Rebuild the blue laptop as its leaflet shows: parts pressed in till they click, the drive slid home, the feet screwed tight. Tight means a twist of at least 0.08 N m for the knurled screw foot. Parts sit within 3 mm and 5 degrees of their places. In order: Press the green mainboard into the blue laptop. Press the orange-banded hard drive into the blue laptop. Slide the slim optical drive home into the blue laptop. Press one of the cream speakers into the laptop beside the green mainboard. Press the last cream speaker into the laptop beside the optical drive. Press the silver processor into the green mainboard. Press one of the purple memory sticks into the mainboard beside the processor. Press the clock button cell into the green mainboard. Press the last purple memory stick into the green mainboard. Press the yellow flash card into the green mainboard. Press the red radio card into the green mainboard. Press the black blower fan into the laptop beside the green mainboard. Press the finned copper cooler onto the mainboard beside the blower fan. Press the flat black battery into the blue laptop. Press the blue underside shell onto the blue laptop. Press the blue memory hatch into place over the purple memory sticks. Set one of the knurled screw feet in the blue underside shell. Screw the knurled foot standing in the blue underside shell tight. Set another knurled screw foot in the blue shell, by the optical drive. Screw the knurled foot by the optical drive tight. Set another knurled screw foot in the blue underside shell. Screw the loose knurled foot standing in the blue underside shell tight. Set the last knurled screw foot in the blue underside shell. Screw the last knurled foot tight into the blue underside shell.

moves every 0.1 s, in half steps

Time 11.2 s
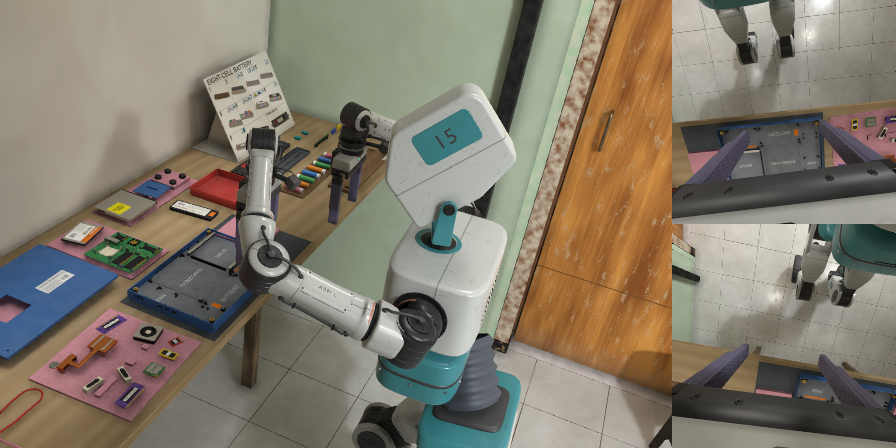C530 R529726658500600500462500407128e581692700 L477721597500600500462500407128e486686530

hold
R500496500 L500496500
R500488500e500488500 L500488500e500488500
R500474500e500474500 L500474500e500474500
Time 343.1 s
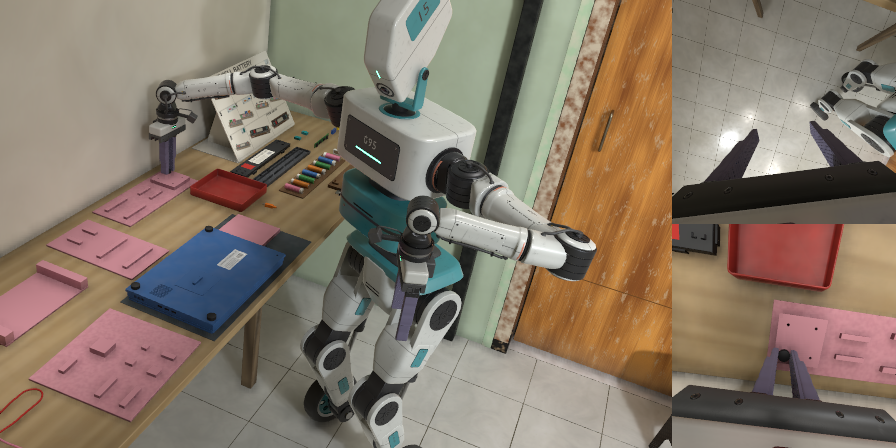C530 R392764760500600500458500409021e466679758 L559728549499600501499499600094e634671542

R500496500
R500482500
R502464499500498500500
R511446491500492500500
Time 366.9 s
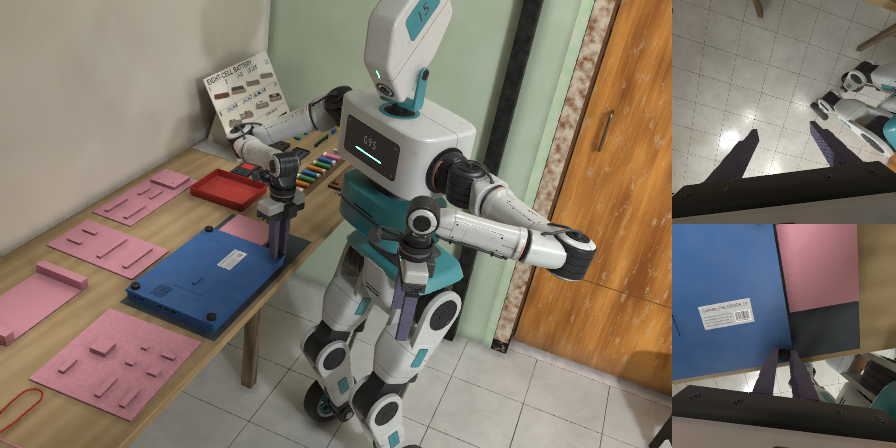C530 R489760651500600500568500573021e457710717 L559728549499600501499499600094e634671542

hold
R500500500500500500515
R500500500500500500512
hold
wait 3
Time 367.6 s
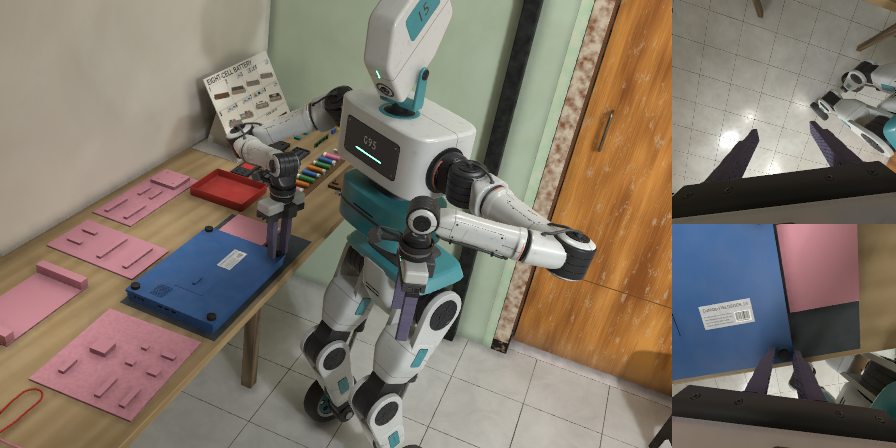C530 R489760651500600500568500573033e457709717 L559728549499600501499499600094e634671542

hold
hold
R500500500500474500500
R500500500500426500500
R500500500500392500500
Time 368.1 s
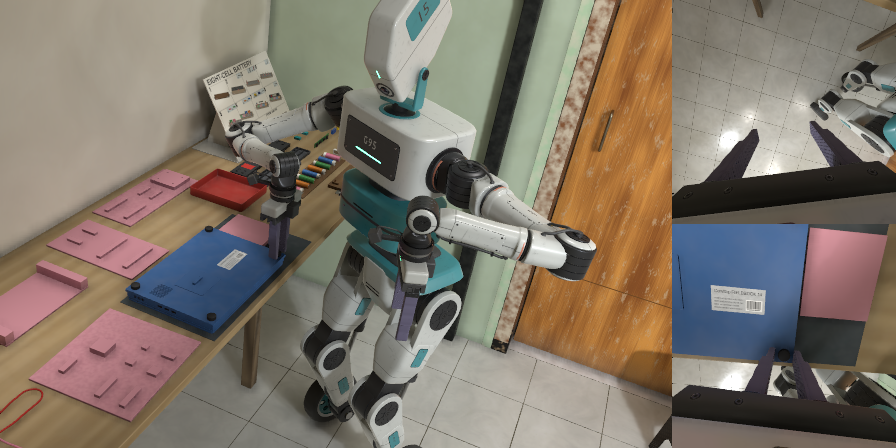C530 R489760651500600500537500593033e456708716 L559728549499600501499499600094e634671542

R500500500500384500500
R500500500498382499500
R499500502499382498500
R500500500501382498500
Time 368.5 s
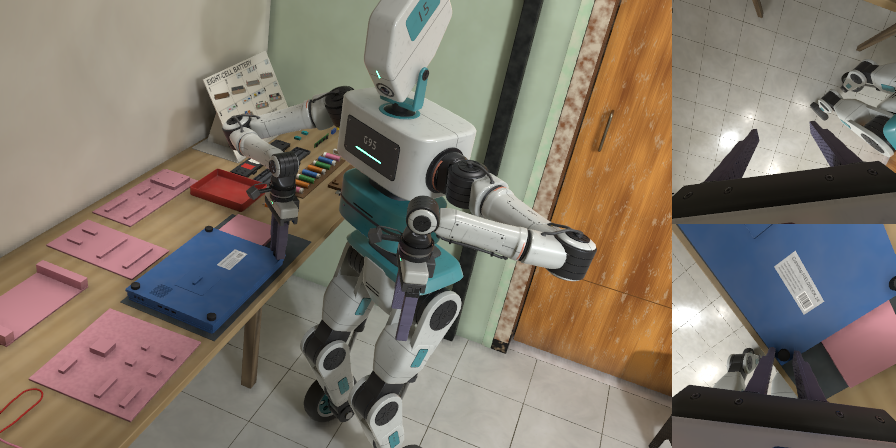C530 R489760651501600500451500587033e453703716 L559728549499600501499499600094e634671542

R500500500500382500500
R502500501498382499500
R500498500498382499500
R498498499500382500500
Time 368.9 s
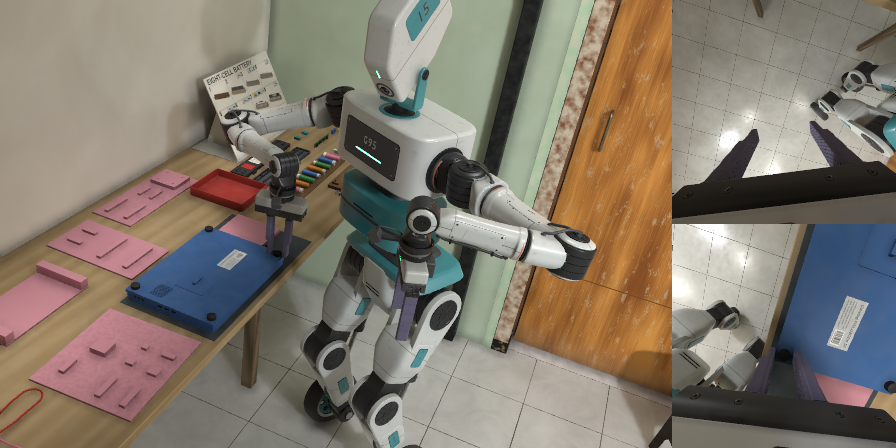C530 R489760651500600500401500516033e451699716 L559728549499600501499499600094e634671542

R500500500500382500500
R500500500501382498500
R500500500501382498500
R500500500500408500500
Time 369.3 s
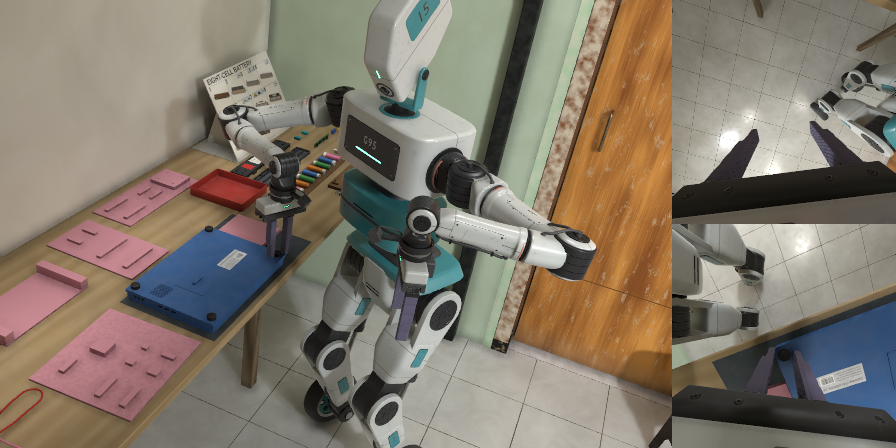C530 R489760651500600501424501435033e450695715 L559728549499600501499499600094e634671542

R500500500498456499500
hold
R500500500500500500500
R501500498
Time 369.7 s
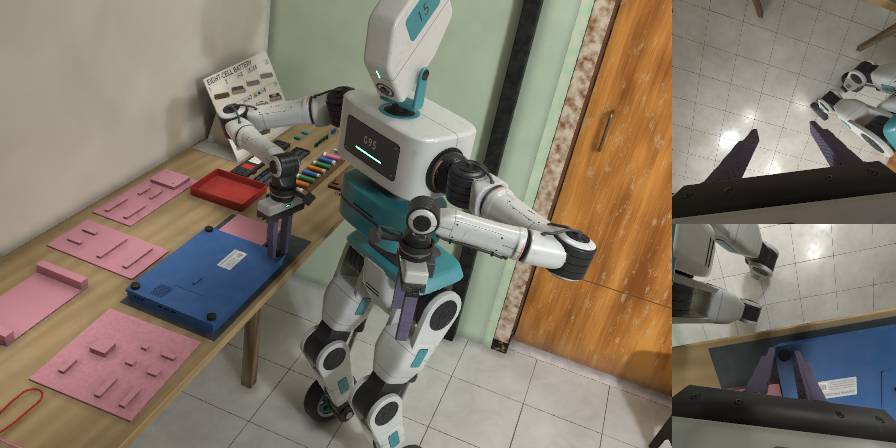C530 R489760651500600501432501427033e450694715 L559728549499600501499499600094e634671542

hold
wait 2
R500500500500500500467
hold
hold
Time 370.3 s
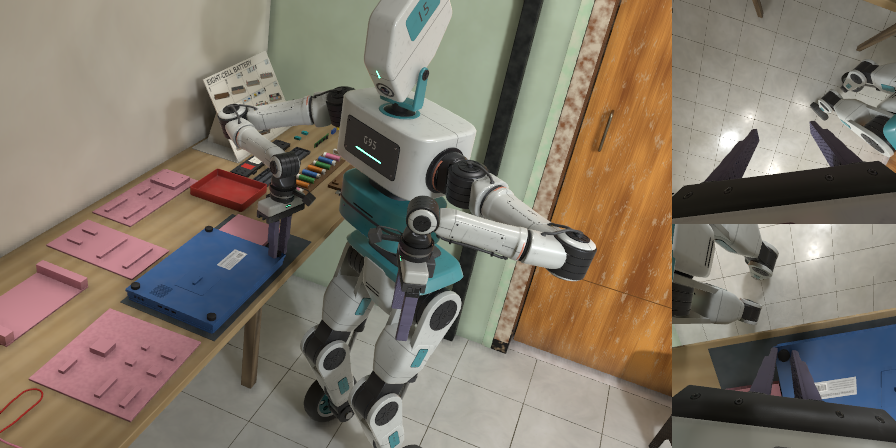C530 R489760651500600501432501427022e450694715 L559728549499600501499499600094e634671542

hold
hold
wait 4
R500500500500506500500
R500500500500518500500
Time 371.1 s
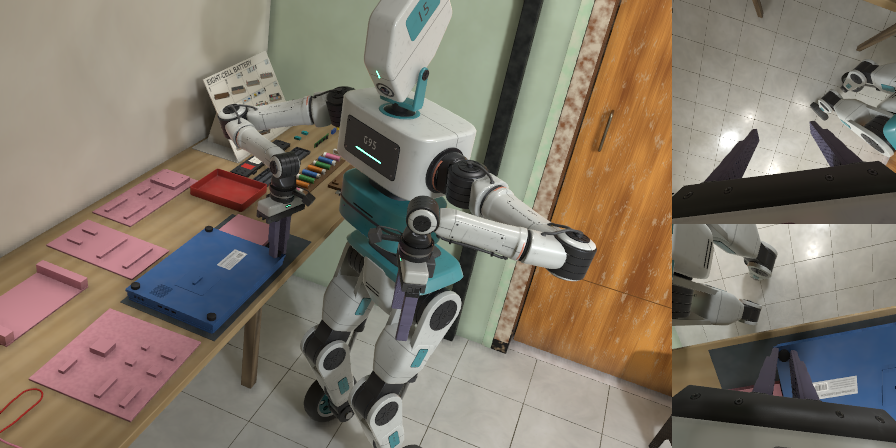C530 R489760651500600501429501429021e450694715 L559728549499600501499499600094e634671542

R500500500500528500500
R500500500500532500500
R500500500500530500500
R500500500500530500500
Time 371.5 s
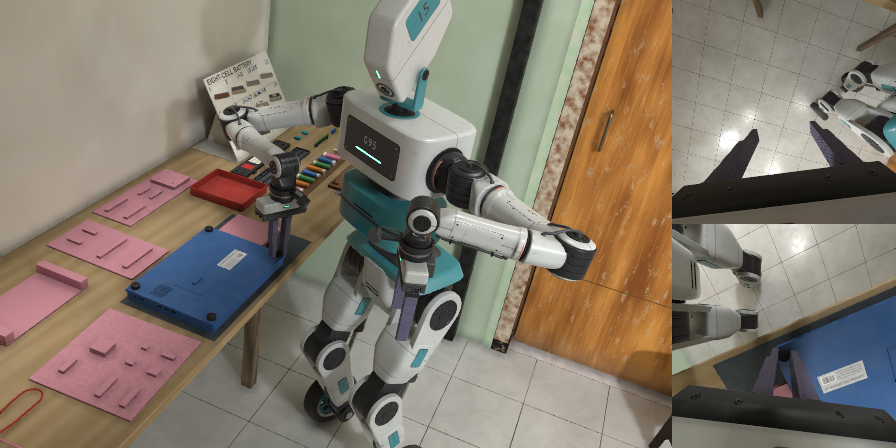C530 R489760651500600501415501447021e450696715 L559728549499600501499499600094e634671542

R500500500500530500500
R500500500500530500500
R500500500500530500500
R500500500500530500500
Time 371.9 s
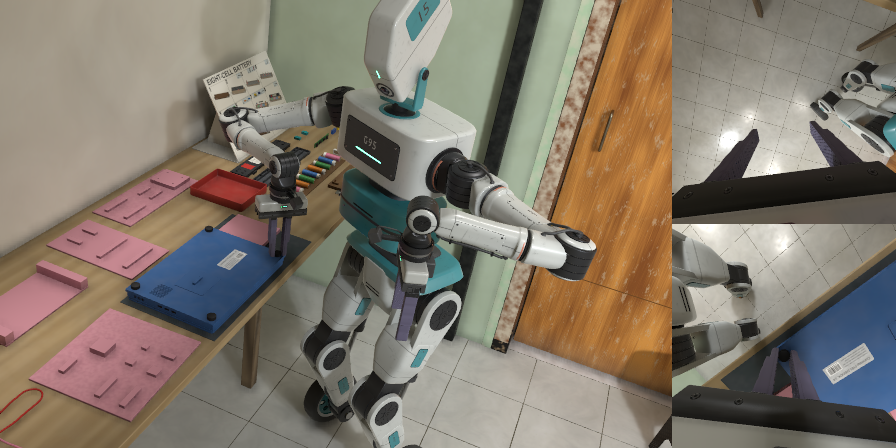C530 R489760651500600501405501469021e451697715 L559728549499600501499499600094e634671542

R500500500500530500500
R500500500500530500500
R500500500500530500500
R500500500500530500500
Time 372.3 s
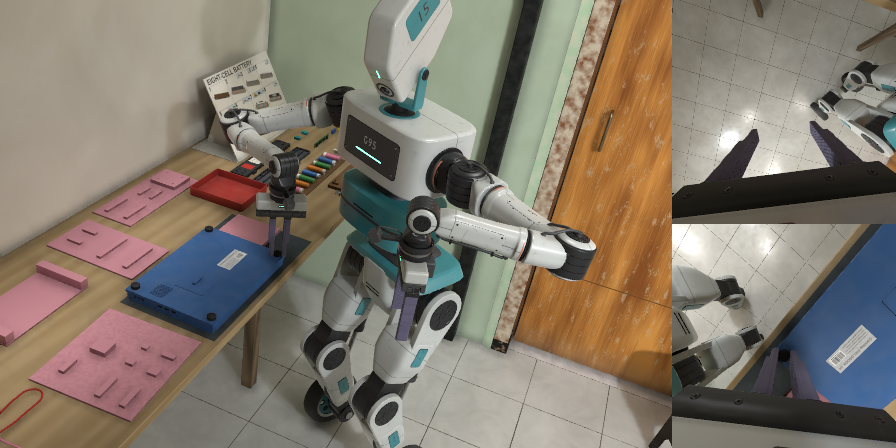C530 R489760651501600500400501491021e451698715 L559728549499600501499499600094e634671542

R500500500500530500500
R500500500500530500500
R500500500500530500500
R500500500500530500500
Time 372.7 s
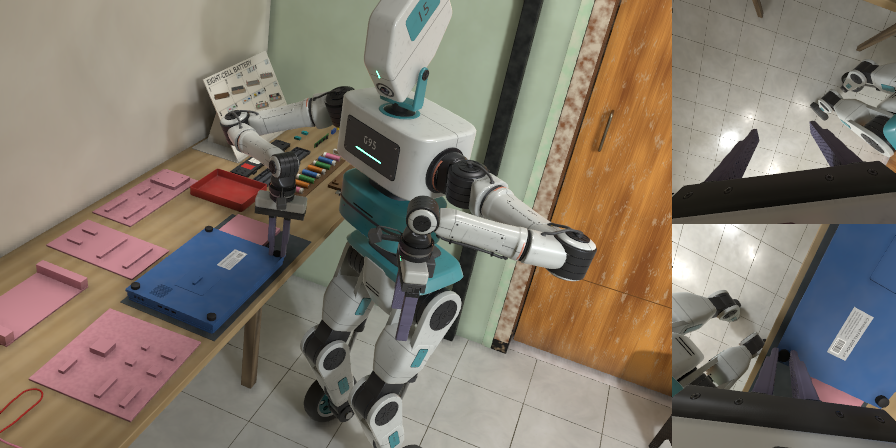C530 R489760651501600500401501515021e452699716 L559728549499600501499499600094e634671542

R500500500500524500500
hold
hold
hold
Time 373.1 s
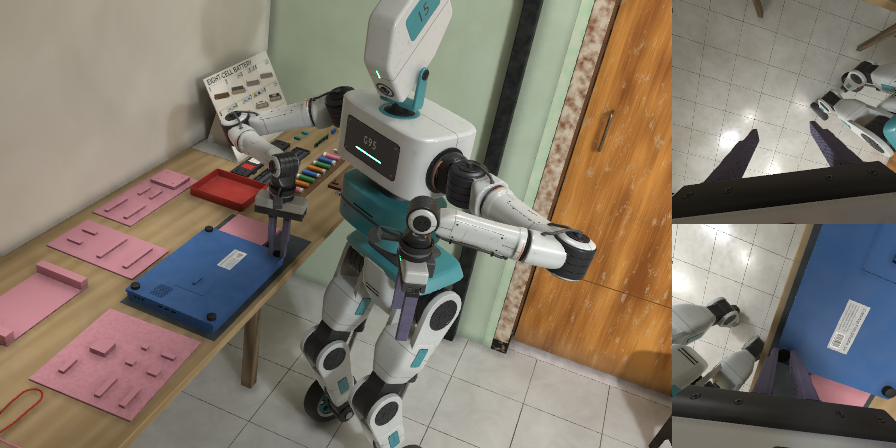C530 R489760651501600500403501522021e452700716 L559728549499600501499499600094e634671542

R500500500500518500500
R500500500502548501500
R500500500502568501500
R500500500500574500500
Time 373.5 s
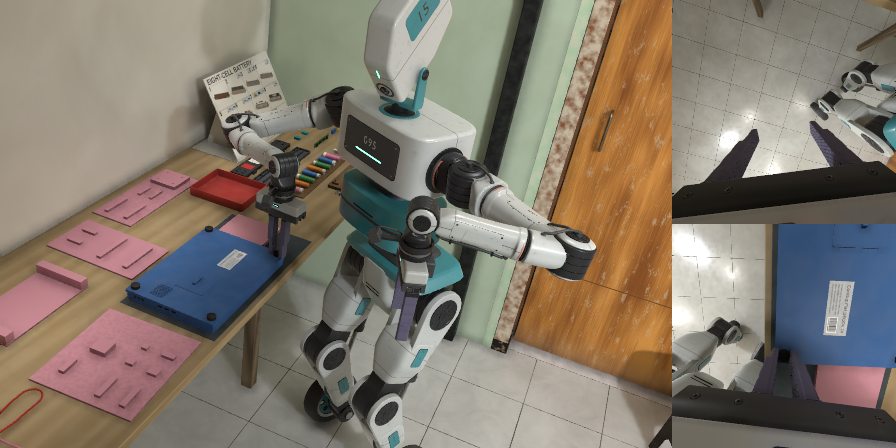C530 R488760651501600501418500557021e453702716 L559728549499600501499499600094e634671542

R500500500500574500500
R500500500500574500500
R500500500500574500500
R500500500500488500500
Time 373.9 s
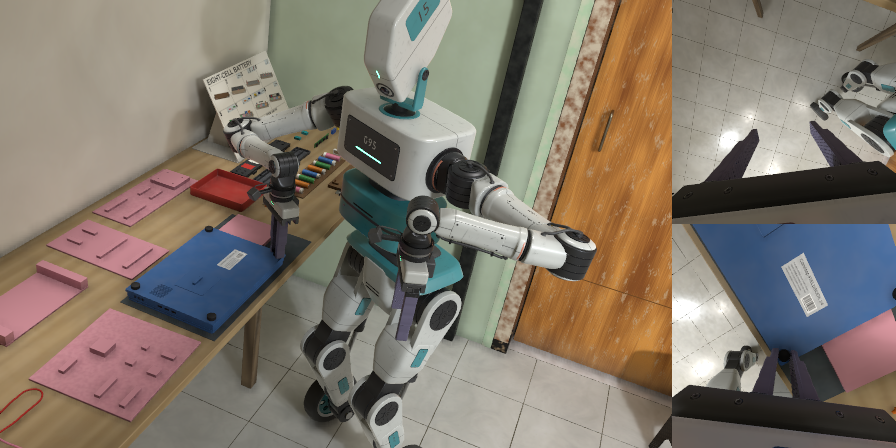C530 R488760651501600500453500588021e454705717 L559728549499600501499499600094e634671542

hold
hold
R500500500500498500500
hold
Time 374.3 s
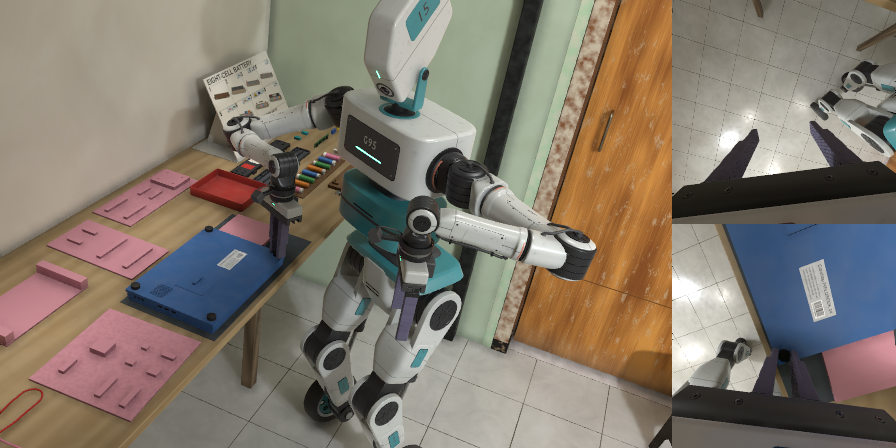C530 R488760651501600500438500578021e454704717 L559728549499600501499499600094e634671542

R500500500500500500515
R500500500500500500512
hold
hold
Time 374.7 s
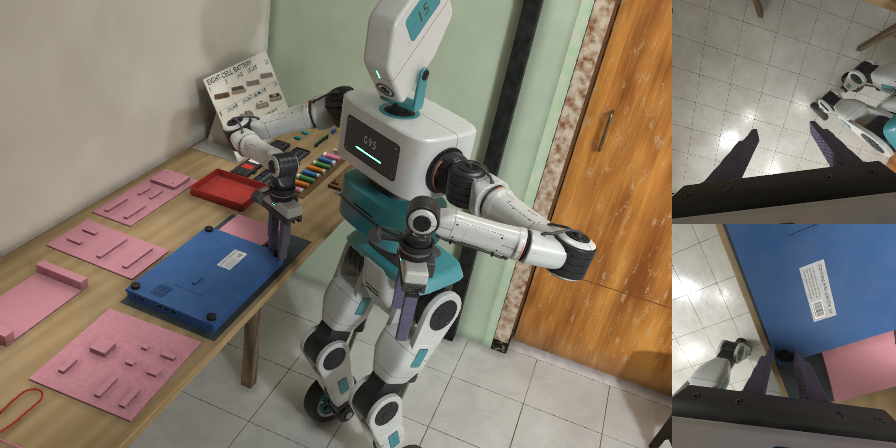C530 R489760651501600500438501578036e454704717 L559728549499600501499499600094e634671542

hold
hold
hold
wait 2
R500500500500476500500
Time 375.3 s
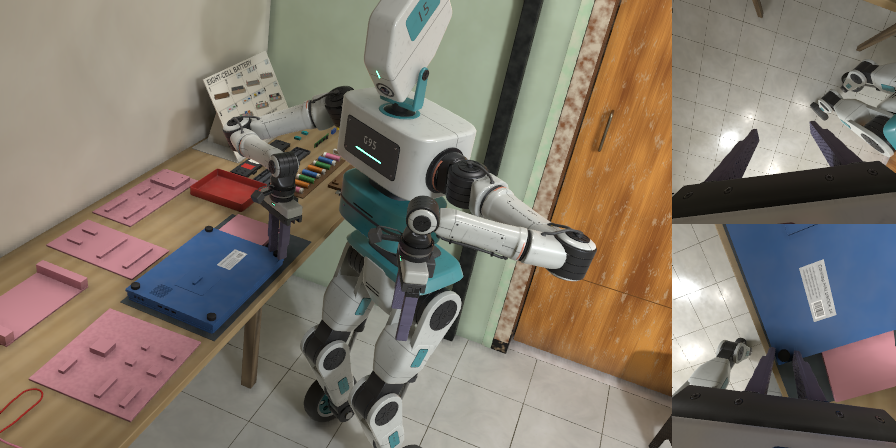C530 R489760651501600500436501577033e454704716 L559728549499600501499499600094e634671542

R500500500500432500500
R500500500500400500500
R500500500500390500500
R499500502499390498500
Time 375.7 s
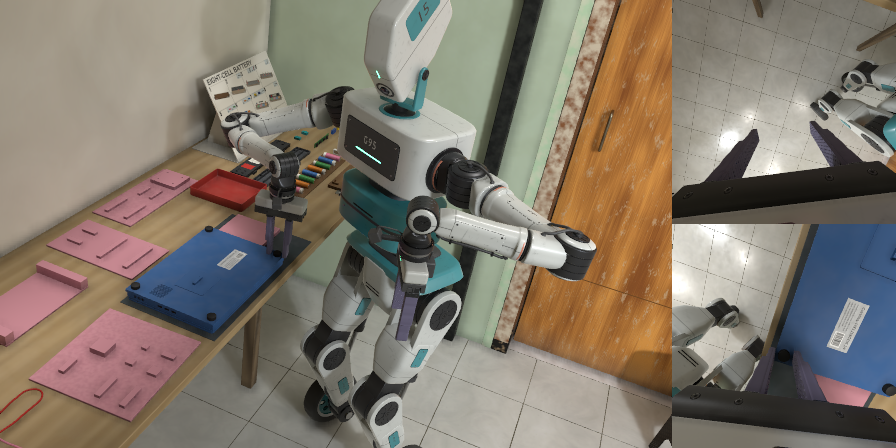C530 R489760651501600501401500514033e452701715 L559728549499600501499499600094e634671542

R499500502501416498500
R500500500500460500500
hold
hold
hold
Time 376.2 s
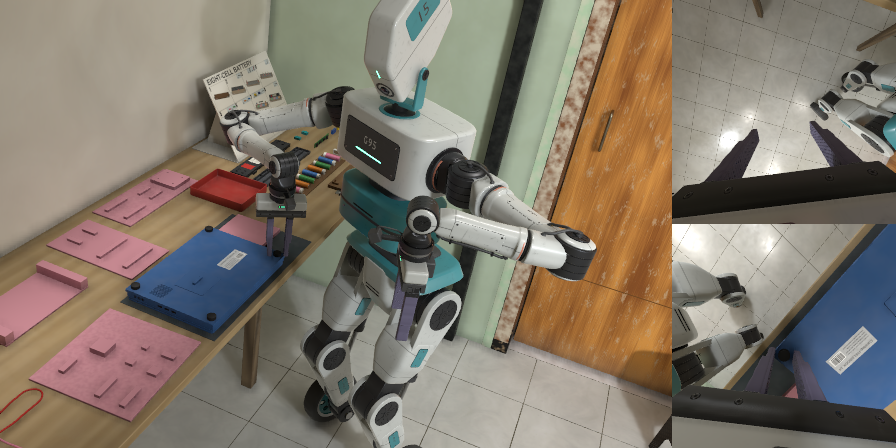C530 R489760651501600501401501486033e451699716 L559728549499600501499499600094e634671542

R500500500500500500500
hold
hold
R500500500500500500467
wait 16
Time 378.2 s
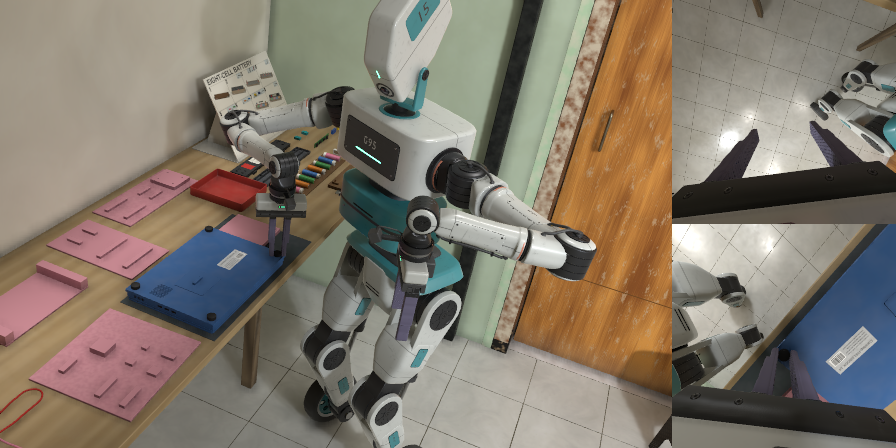C530 R489760651501600501401501486021e451699716 L559728549499600501499499600094e634671542

R500500500500504500500
R500500500500514500500
R500500500500520500500
R500500500500518500500
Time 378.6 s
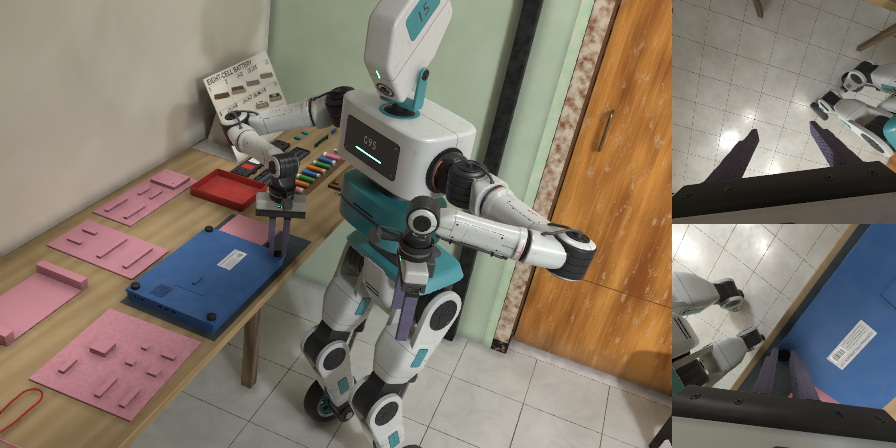C530 R489760651501600501400501496021e452699716 L559728549499600501499499600094e634671542

R500500500500514500500
R500500500500498500500
hold
hold
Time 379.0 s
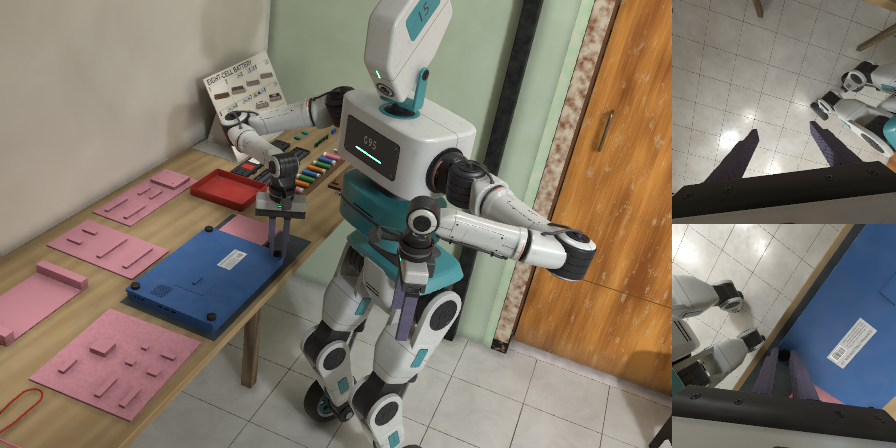C530 R489760651501600501400501497021e452700716 L559728549499600501499499600094e634671542

hold
hold
R500500500500498500514
R500500500500498500512
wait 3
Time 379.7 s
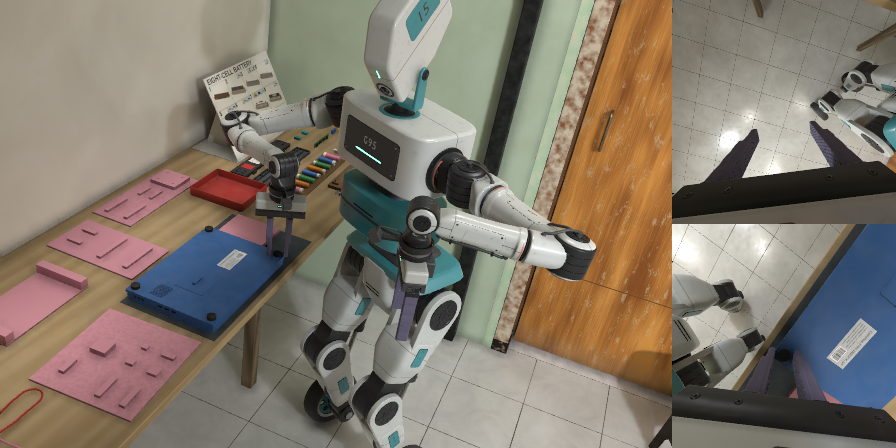C530 R489760651501600501400501496033e452700716 L559728549499600501499499600094e634671542

hold
hold
R500488500
R500472500
R500456500
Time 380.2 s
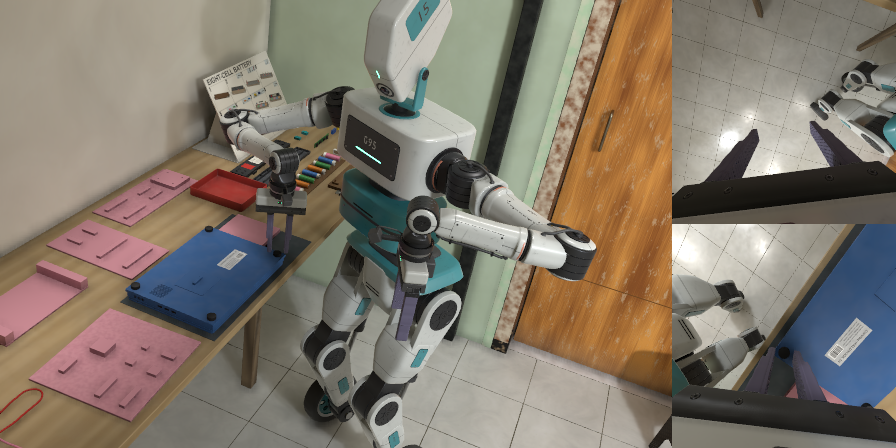C530 R489756651501600501400501496033e451698715 L559728549499600501499499600094e634671542

R500444500
R500440500e485454488
R500440500e482444489
R500448500e489458489
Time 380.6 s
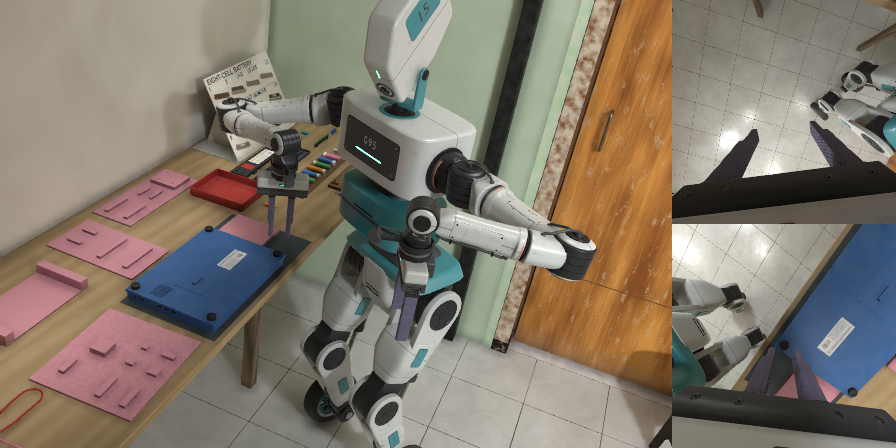C530 R488743651501600500400501496033e448689713 L559728549499600501499499600094e634671542

R500458500e492466492
R500468500e492464498
R500478500e497474497
Re498486499
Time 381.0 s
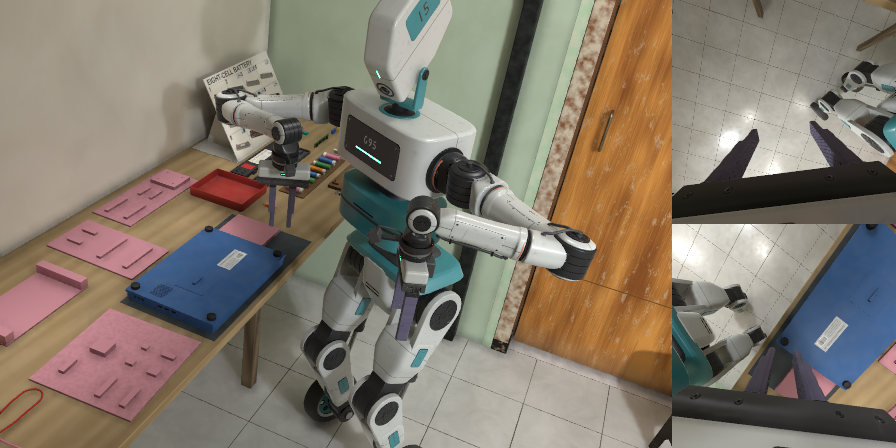C530 R489736651501600501400501496033e447683712 L559728549499600501499499600094e634671542

R500498500
hold
hold
hold
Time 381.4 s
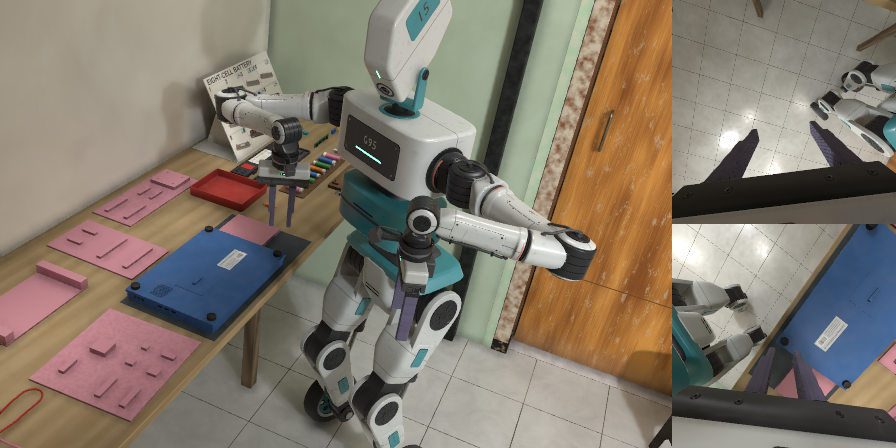C530 R489736651501600501400501496033e447682712 L559728549499600501499499600094e634671542

hold
hold
hold
hold
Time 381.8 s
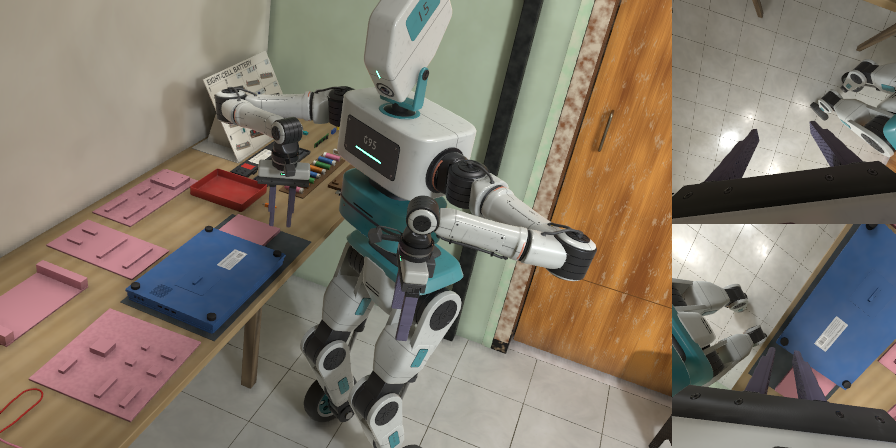C530 R489736651501600501400501496033e447682712 L559728549499600501499499600094e634671542

done
